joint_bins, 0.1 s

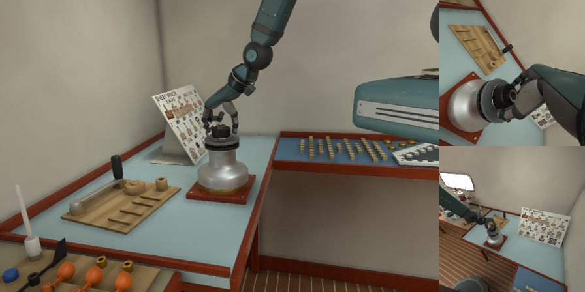R joints -30 36 120 -14 -20, 518 265 194, 16 -15 -98, 70 71 0, 43, tips 15 7 124, 15 86 126, 6 43 74. Torso joints 769. Base. Camera -232 660 408, 85 -44 -30, -47 -88 -4

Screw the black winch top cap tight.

126 130 135 107 99 114 128 128 128 128 128 128 128 128 128 128 128 128 128
